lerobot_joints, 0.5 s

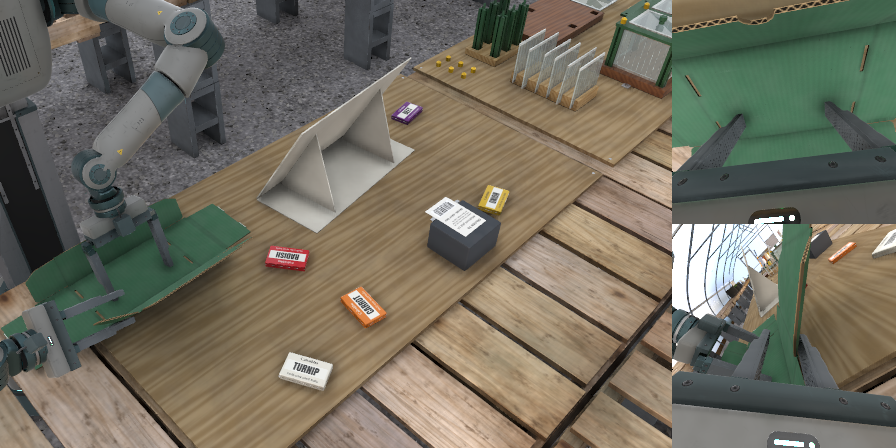R joints 53 26 -48 49 -51 78 -45, 727 -108 80, -2 97 -22, 67 -15 -73, 45. L joints 93 10 -118 98 68 -64 98, 627 -13 18, 32 0 -95, -1 100 0, 128. Torso joints 757. Base. Camera 1598 -426 1083, -51 53 -68, 71 70 2
{"right_j1.pos": 53.4, "right_j2.pos": 26.2, "right_j3.pos": -48.3, "right_j4.pos": 49.0, "right_j5.pos": -50.8, "right_j6.pos": 77.8, "right_j7.pos": -44.7, "right_grip.pos": 35, "left_j1.pos": 93.2, "left_j2.pos": 9.8, "left_j3.pos": -117.6, "left_j4.pos": 98.1, "left_j5.pos": 68.5, "left_j6.pos": -63.8, "left_j7.pos": 98.0, "left_grip.pos": 100, "t1.pos": 756.5, "forward.pos": 0.0, "left.pos": 0.0, "turn_left.pos": 0.0}

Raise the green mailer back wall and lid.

{"right_j1.pos": 54.7, "right_j2.pos": 28.7, "right_j3.pos": -51.1, "right_j4.pos": 56.5, "right_j5.pos": -59.3, "right_j6.pos": 80.9, "right_j7.pos": -61.9, "right_grip.pos": 25, "left_j1.pos": 91.9, "left_j2.pos": 9.5, "left_j3.pos": -118.3, "left_j4.pos": 96.9, "left_j5.pos": 67.9, "left_j6.pos": -62.8, "left_j7.pos": 97.2, "left_grip.pos": 100, "t1.pos": 755.3, "forward.pos": 0.0, "left.pos": -0.1, "turn_left.pos": 0.0}
